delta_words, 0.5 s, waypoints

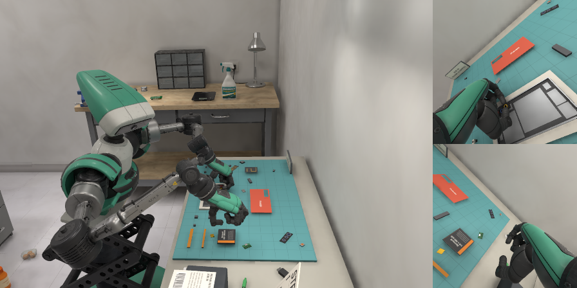R 10 612 807, 0 100 0, 99 0 12, 16, tips 17 25 106, 17 69 107, 6 43 74, -10 40 66, -22 39 60. L -10 734 1205, -9 100 1, -100 -9 1, 2, tips 17 -34 107, 19 -57 108, 7 -45 62, -10 -43 56, -22 -42 51. Base. Camera 752, -2 40 92, 100 4 0

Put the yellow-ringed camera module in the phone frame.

R right 0 close 1t500500500i500500500m500500501r500500500l500500500 L left 1 down 2 away 1 close 2t500499500i500501500m500500500r500500500l500500500
